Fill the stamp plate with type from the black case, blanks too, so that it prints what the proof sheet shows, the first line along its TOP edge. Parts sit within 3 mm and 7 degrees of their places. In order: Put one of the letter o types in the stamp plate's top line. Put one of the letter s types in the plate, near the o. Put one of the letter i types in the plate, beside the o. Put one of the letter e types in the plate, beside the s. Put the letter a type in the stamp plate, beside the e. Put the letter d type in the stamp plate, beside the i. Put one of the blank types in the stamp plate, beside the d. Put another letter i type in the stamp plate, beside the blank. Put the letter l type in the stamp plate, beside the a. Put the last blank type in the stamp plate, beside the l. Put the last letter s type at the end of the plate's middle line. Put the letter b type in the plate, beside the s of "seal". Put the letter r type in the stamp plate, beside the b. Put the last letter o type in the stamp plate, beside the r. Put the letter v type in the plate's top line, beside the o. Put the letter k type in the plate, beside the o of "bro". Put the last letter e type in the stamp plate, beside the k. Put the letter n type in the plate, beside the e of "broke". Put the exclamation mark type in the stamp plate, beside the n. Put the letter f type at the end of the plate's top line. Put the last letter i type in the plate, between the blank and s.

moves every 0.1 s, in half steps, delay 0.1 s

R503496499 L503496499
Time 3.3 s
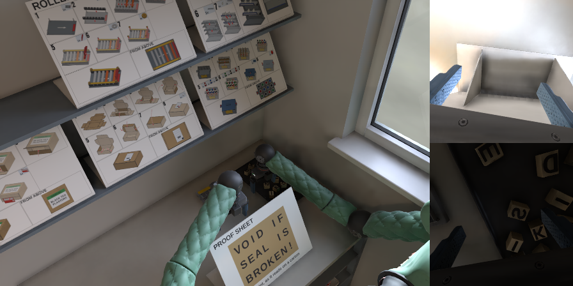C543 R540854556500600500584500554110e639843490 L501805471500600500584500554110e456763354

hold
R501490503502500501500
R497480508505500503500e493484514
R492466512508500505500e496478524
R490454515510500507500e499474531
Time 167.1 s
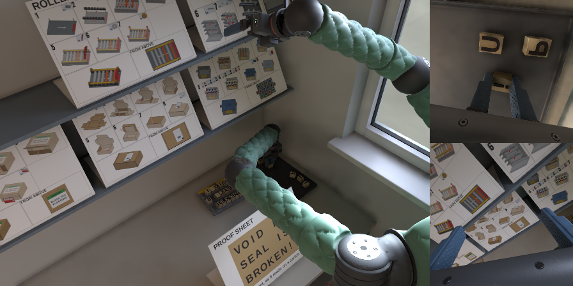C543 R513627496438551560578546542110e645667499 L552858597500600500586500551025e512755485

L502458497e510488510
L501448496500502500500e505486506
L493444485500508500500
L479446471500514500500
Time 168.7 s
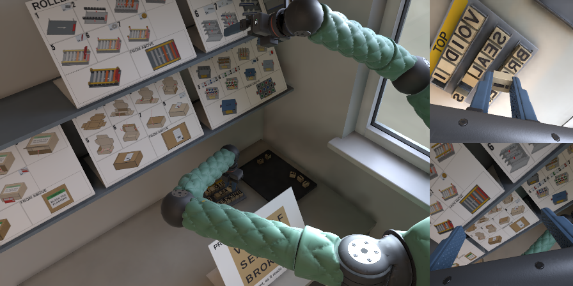C543 R513628495438551560578546542110e646668499 L498843543500600501580500440025e463738434

L425512429500548500500e477504445
L447512446500536500500
L470510467499522502500
L487506481499510502500
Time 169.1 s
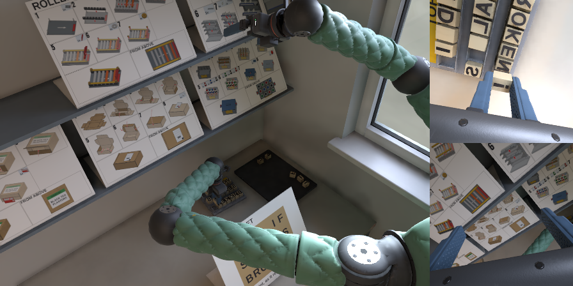C543 R513627495438551560578546542110e646668500 L483847530500600500557500418025e456737418

L497500493
hold
hold
L502496497
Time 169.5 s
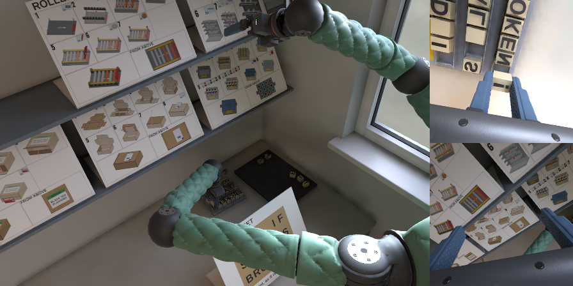C543 R513627496438551560578546542110e646668500 L482848529500600500555500417025e456737416

L504498498
L503508500
L504518501
L504526501
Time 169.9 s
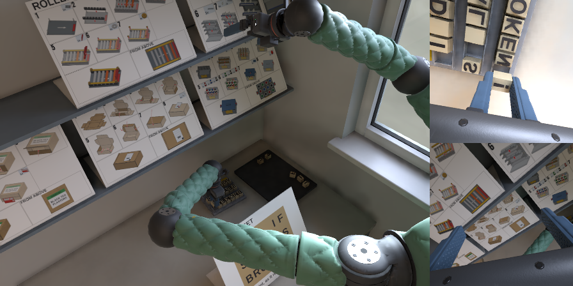C543 R513627495438551560578546542110e646668500 L482849528500600500555500417025e456738417

L504526501
L501522498
L502516497
L502508497
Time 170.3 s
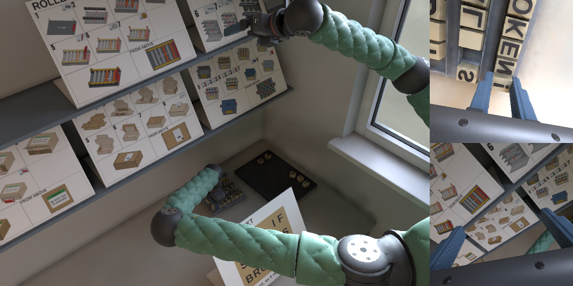C543 R513628496438551560578546542110e646668500 L482855529500600500555500417025e457740419

L502502497500500500511
hold
L504498498
hold
